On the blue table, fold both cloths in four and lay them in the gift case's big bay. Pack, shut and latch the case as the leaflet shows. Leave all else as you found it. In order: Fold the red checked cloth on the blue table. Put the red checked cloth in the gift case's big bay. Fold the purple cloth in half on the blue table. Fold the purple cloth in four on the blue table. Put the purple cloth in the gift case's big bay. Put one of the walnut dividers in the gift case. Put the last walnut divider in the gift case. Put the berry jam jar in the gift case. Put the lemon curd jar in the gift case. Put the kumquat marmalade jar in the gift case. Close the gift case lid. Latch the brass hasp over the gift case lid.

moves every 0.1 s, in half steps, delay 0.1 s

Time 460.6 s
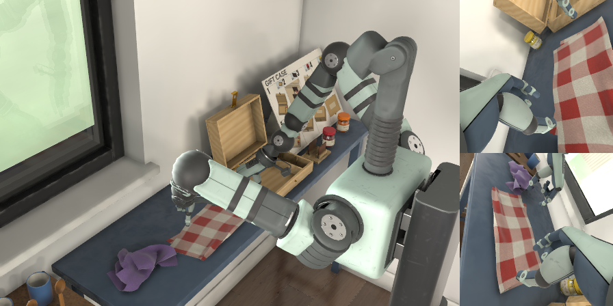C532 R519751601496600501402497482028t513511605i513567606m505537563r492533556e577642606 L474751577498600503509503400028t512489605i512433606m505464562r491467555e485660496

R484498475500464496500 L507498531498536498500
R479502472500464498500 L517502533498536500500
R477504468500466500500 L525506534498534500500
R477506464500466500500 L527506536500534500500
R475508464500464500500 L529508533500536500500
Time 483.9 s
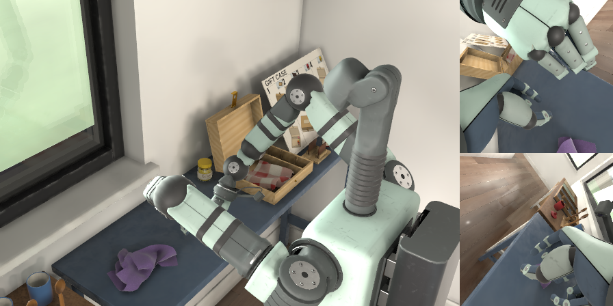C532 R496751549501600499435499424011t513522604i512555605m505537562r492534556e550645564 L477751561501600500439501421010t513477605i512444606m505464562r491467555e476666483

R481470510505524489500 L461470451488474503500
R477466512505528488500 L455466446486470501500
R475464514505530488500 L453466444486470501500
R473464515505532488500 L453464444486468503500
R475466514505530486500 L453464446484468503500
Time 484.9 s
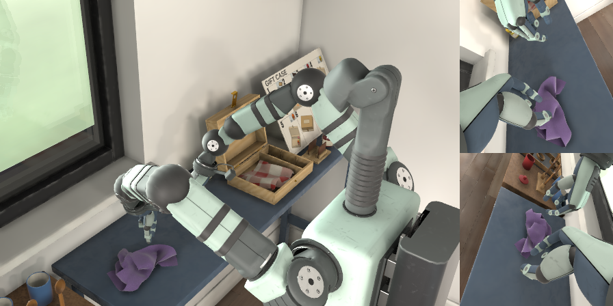C532 R483733557525597502408524469011t513522604i512555605m505537562r492534556e550638552 L451733532505597476492476403010t513477605i512444606m505464562r491467555e477646464

R477466516505530486500 L451466446484470503500
R476466518507530485500 L451464446486470503500
R478466518507530487500 L453464446486468503500
R479466516505530489500 L455466446486468503500
R481470516505526489500 L459468452486472503500
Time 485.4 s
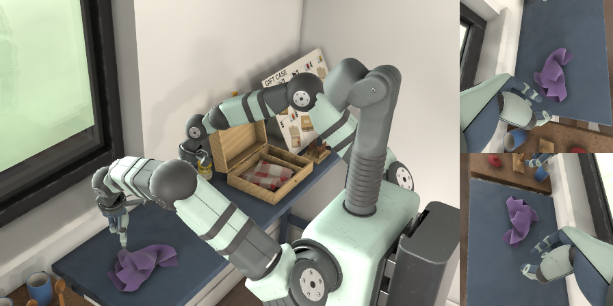C532 R476724562537593498407537498011t513522604i512555605m505537562r492534556e546639548 L437724516512593465522463410010t513477605i512444606m505464562r491467555e479641460

R487476511503520492500 L471476465488480501500
R493484507501514494500 L480484478492486501500
R498492504 L491492491
hold
L504498500
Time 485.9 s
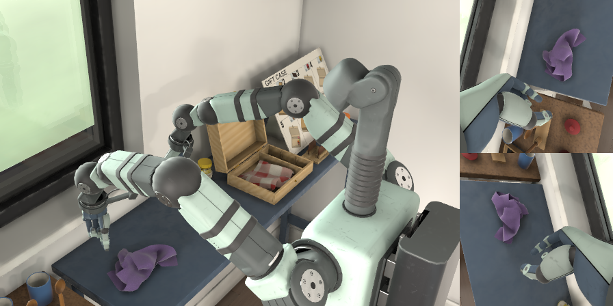C532 R473719564542590494410543511011t513522604i512555605m505537562r492534556e544642547 L430719509517591461535457416010t513477605i512444606m505464562r491467555e480640460

hold
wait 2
R504500502 L504498502
R504500504
L506498501
hold
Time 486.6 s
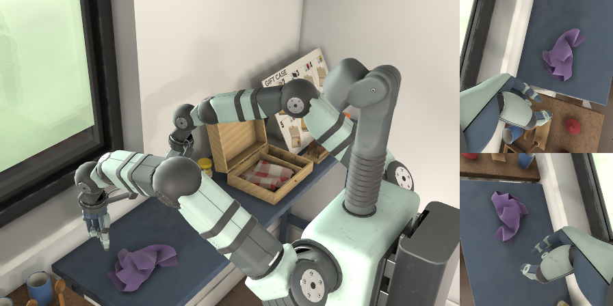C532 R473719565542591495410542511011t513522604i512555605m505537562r492534556e544642547 L431719509517591461535457416010t513477605i512444606m505464562r491467555e480640460

hold
hold
R506508497500498504500t500496500i500505500 L505508512500496500500t500503500i500498500
R508520495501498510500t500493500i500508500 L507522528500492502500t500505500i500495500
R509534493501496516500t500493500 L511538549500486502500i500496500e483536536
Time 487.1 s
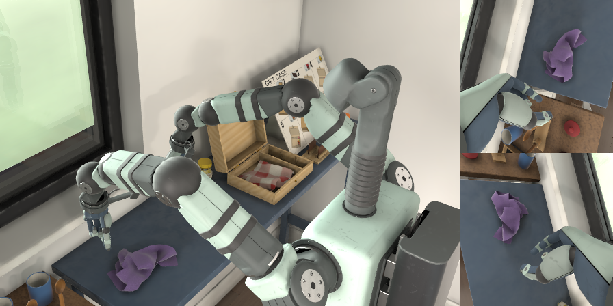C532 R473721564540591495409540511014t513521604i513558605m505537562r492534556e544641547 L431721511517591461536458417012t512478605i512443606m505464563r491467555e480641461

R513548489502494522500 L514550567502482502500e482548548
R513558487502492524500 L515560575502478502500
R513558487502492526500 L517562579502478502500
R513558485502494526500 L517560577502478502500
R513554485502494522500 L517554571502478502500
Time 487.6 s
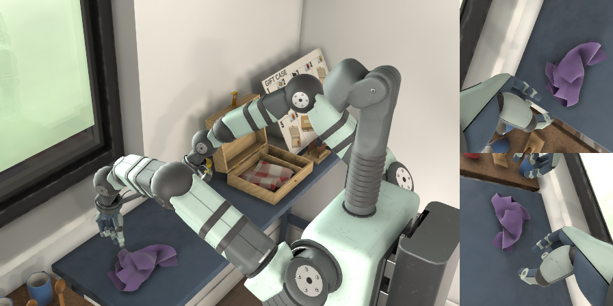C532 R476737561518598499402518505022t513515604i513563605m505537562r492534556e547640549 L435738533524591467554459426017t512482605i512440606m505464563r491467555e477655478

R510552483502494518500 L518548567502480502500
R507548483499494516500 L520542562502480502500
R505544486499494514500 L519538556502482502500
R505540488501496512500 L517534551500484502500
R505530488501498510500 L511526537500488502500
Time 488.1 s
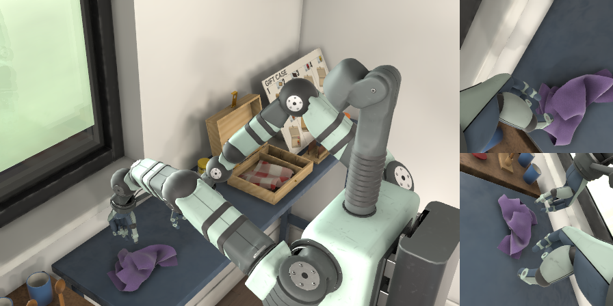C532 R477750557503600500400503500022t513515604i513563605m505537562r492534556e544645552 L439750550529592472567460437017t512482605i512440606m505464563r491467555e482671492

R505520491501498506500 L510516523502492502500
R504508496500498504500 L507506509
R502502496
hold
hold
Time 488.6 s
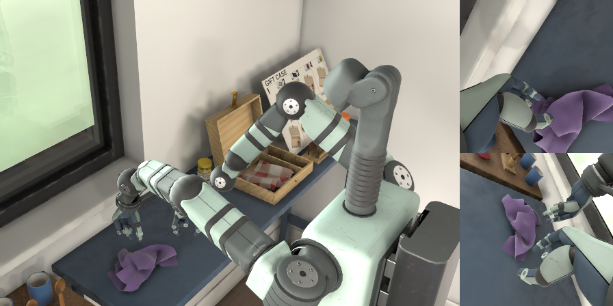C532 R477753556500600500400500499022t513515604i513563605m505537562r492534556e543646553 L440752554529592474569461439017t512482605i512440606m505464563r491467555e483674495

hold
R502498500
L502498496
R502498498 L501498494
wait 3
L505512493t500502500i500498500
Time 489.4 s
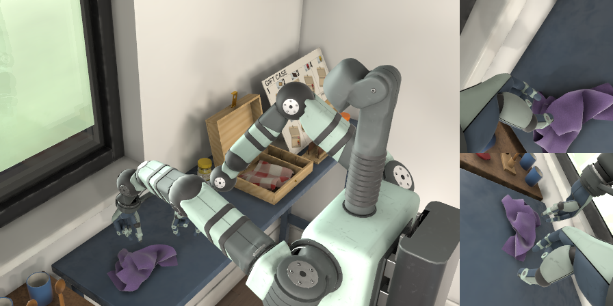C532 R477753555500600500400500499022t513515604i513563605m505537562r492534556e543646553 L440752553529592474569461439017t512482605i512440606m505464563r491467555e483674495

L507528489498500498500t500505500i500495500
L507536489t500505500
L505536491
L505532491
L507526493
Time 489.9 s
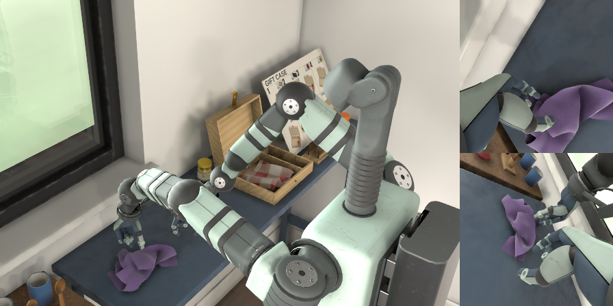C532 R477753555500600500400500499022t513515604i513563605m505537562r492534556e543646553 L441760552530591473568459439024t512486605i512435606m505464563r491467555e482678495

L511516491
L513506489
L515500489
L513498489
L507496491
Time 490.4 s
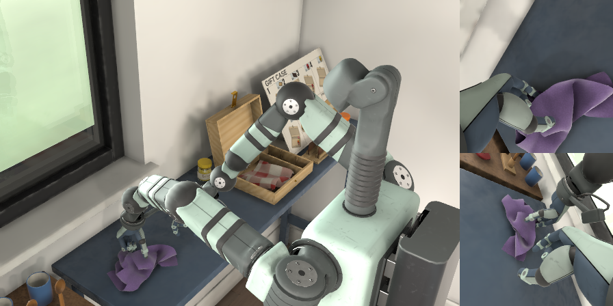C532 R477753555500600500400500499022t513515604i513563605m505537562r492534556e543646553 L444764549530592473569460439025t512487605i512435606m505464563r491467555e481676493

hold
hold
hold
Lt500495500i500504500
Lt500494500i500506500
Lt500494500i500506500
